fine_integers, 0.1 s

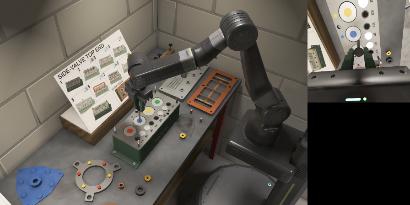R 517 305 227, 1 0 -100, -99 12 -1, 22. Base. Camera -27 995 1149, 39 -58 -71, -82 -57 0
51705,30499,22673,-20864,23442,-59,2249,0,0,0

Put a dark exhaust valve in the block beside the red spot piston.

49272,34963,22553,-21087,23248,-34,0,-3,4,0
